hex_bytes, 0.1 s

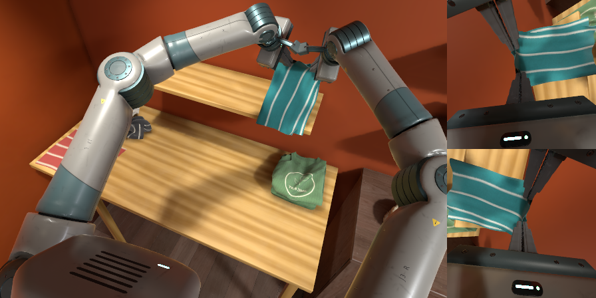R 293 456 765, 6 68 73, 19 -73 66, 3. L 213 456 800, 47 69 55, -36 72 -59, 3. Base. Camera 983, 1 74 67, 100 -2 0

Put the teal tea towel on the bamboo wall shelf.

7D384A8677E88037F4FFF7E07AF86C8337EA7F9FFF800800800
